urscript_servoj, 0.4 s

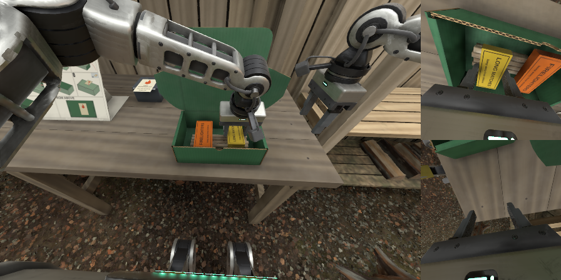R joints 107 57 -99 102 -80 92 -46, 440 -270 949, 0 0 -100, 100 2 0, 70. L joints 109 0 -112 90 -86 69 90, 442 -63 888, 26 0 -97, -2 100 0, 50. Torso joints 340. Base. Head 3 48. Camera 118 3 1210, 66 3 -75, 4 -100 0
servoj([1.8603, 0.9892, -1.7351, 1.7859, -1.3988, 1.6134, -0.8060]) # right
rq_move(94) # right
servoj([1.9001, 0.0010, -1.9471, 1.5704, -1.4992, 1.1987, 1.5656]) # left
rq_move(138) # left
set_torso([0.340])
set_base([0.000, 0.000, 0.0000])
set_head([0.0442, 0.8452])

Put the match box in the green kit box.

servoj([1.8735, -0.0089, -1.9698, 1.5677, -1.5265, 1.1752, 1.5821]) # left
rq_move(101) # left
set_base([0.000, 0.000, -0.0003])
